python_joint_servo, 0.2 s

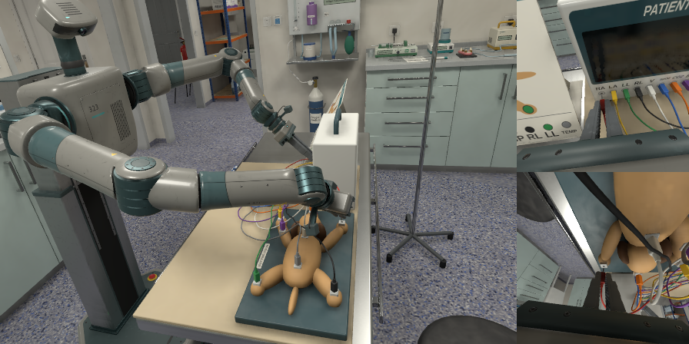R joints 81 21 -91 49 125 -52 -61, 845 -60 99, 21 68 -70, -95 30 0, 11. L joints 98 57 -124 112 30 -47 -93, 707 362 73, 71 0 -71, 0 -100 0, 11. Torso joints 684. Base. Camera 899 -871 641, -29 85 -44, 96 27 -10
right.servo_j([1.416, 0.371, -1.588, 0.856, 2.190, -0.913, -1.060])
right.gripper.move(0.011)
left.servo_j([1.703, 1.003, -2.164, 1.959, 0.525, -0.824, -1.615])
left.gripper.move(0.011)
torso.move(0.684)
base.move(0.000, 0.000, 0.000)

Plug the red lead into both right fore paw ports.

right.servo_j([1.389, 0.369, -1.567, 0.843, 2.197, -0.903, -1.093])
right.gripper.move(0.000)
left.servo_j([1.704, 0.988, -2.163, 1.930, 0.540, -0.808, -1.625])
left.gripper.move(0.000)
